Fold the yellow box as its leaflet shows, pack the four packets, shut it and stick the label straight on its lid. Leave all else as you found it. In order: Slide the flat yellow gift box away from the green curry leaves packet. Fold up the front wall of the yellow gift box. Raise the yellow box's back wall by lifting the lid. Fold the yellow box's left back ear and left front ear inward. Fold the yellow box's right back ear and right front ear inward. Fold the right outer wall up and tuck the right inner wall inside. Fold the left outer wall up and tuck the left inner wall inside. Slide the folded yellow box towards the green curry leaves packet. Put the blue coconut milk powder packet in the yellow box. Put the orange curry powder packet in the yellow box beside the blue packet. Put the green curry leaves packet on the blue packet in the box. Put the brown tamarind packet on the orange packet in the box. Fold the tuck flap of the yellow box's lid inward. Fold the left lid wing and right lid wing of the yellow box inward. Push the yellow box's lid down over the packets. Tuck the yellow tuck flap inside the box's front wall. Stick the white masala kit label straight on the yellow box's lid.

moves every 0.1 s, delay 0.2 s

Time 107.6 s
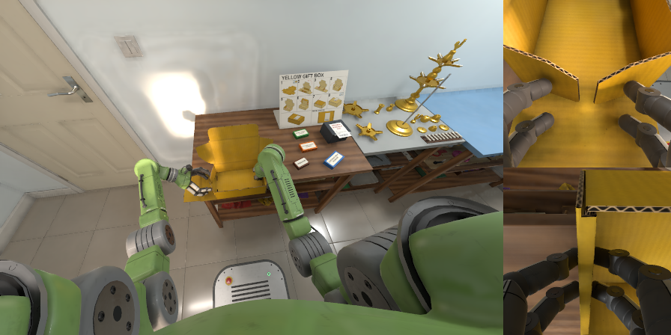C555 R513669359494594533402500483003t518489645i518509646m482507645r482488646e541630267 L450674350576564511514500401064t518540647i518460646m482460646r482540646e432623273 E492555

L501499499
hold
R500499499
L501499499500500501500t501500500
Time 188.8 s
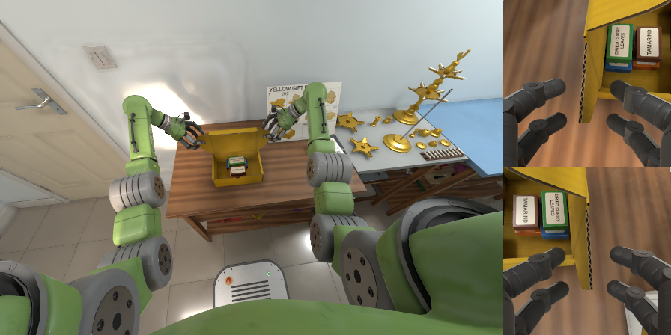C555 R518639395440580510496485599036t519476647i518527646m482525647r482476646e550594312 L442638386556579524522514403035t519526646i518475647m482475646r482525647e430595298 E492555

Rt500505500i500496500m500495500r500504500 Lt500496500i500505500m500505500r500494500
Rt500505500i500495500m500495500r500504500 Lt500496500i500505500m500505500r500494500
Rt500505500i500495500m500495500r500504500 L501499498t500496500i500505500m500505500r500494500
Rt500505500i500495500m500495500r500504500 Lt500496500i500505500m500505500r500494500
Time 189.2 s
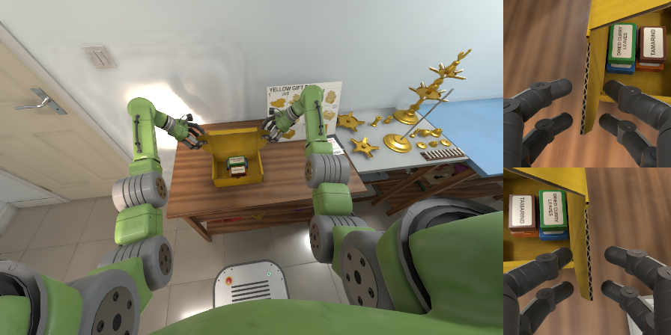C555 R517639395440580510497485599026t519481647i518523646m482520647r482480646e550594312 L442638386556579524522514403025t519521646i518480647m482480646r482518647e430595297 E492555

R500499499500502500500t500505500i500495500m500495500r500504500 L501500499500498500500t500496500i500505500m500505500r500494500
R498498497498513500500t500505500i500495500m500495500r500504500 L503498497498487500500t500496500i500505500m500505500r500494500
R496497494495526500500t500505500i500495500m500495500r500504500 L505497495496474499500t500496501i500505500m500505500r500494500
R494496491494532500500t500503500i500495500m500495500r500504500 L507496493494468498500t500496501i500505500m500505500r500494500
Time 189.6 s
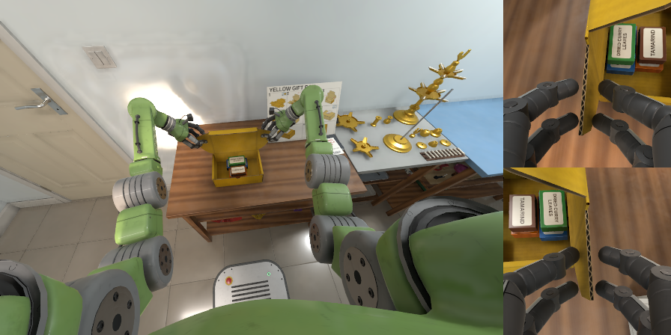C555 R517638395441580512500486599013t519488647i518517646m482514647r482484646e550595309 L443639386555580525525514404014t519516646i518486647m482486647r482511647e431597295 E492555

R494495491494533500500t500499500i500495500m500499500r500504500 L507495493494467498500t500495500i500505500m500505500
R494496493494533501500i500495500m500499499r500504500 L508496495495468498500t500499500i500506500m500500499
R493498495494533502500i500495500r500504500 L508497497495468497500t500497499i500501499m500504498r500498499
R491499496496533502500i500495500r500504500 L510498499497467496500t500489495i500512494m500519492r500486493
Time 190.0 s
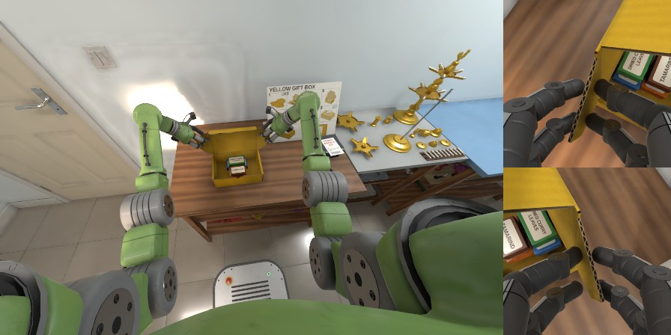C555 R515637393450581530544494589007t518488647i518511647m482515648r482489646e546600297 L445637385541581541565505424005t518513648i518491647m482487648r482505647e438603285 E492555

R489499496498533503500i500495500r500505500 L512498499499467496500t500481490i500523486m500534483r500475485
R487499495500533505500t500503499i500499499r500501499 L514499499501467495500t500475486i500530480m500539476r500471479
R486500496501533506500t500511495i500488493m500480492r500512494 L515499500503467494500t501477488m500538477r500472480
R485501497502533506500t500519491i500477486m500468484r500522487 L515499501505468494500t501479489m500536478
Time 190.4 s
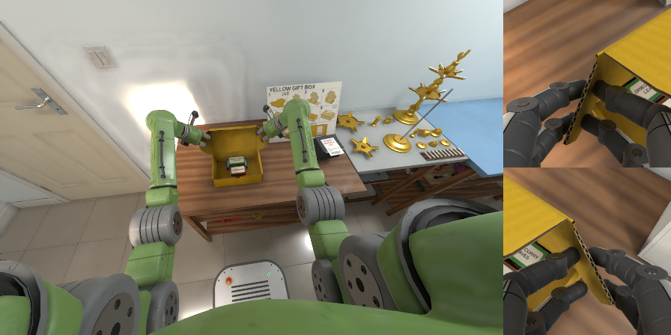C555 R512637392468581549584501554003t518487647i518506647m482518649r482494646e542604287 L449637385520581555595498469000t518509646i518496645m482488647r482501645e444606276 E492555

R485502498504531507500t500523487i500470480m500463479r500527482 L515500501506470495500m500535479
R487506497510525507500t500521489i500469480m500469482 L513505500512476496500t500480489i500528481
R491511495517516507500t501519489 L511510498520484498500i500528482r500472481
R494518490525508506500i500470481 L508517492527493500500
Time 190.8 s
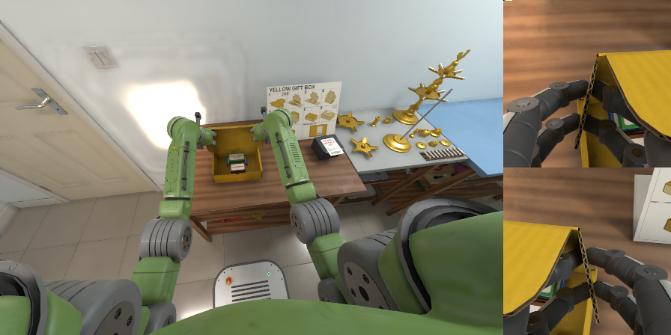C555 R507638392485574565599508513000t518493645i518505645m482511646r482498643e538607279 L453638386499575566599491511000t519507646i518495645m482489646r482501645e450610269 E492555

R498525487531502505500t501518490m500470483 L505524488531499503500
R500531485532499503500 L503530485532501505500
R501534485530498502500 L503532484531502505500
R499528489520498502500 L504525489521503504500
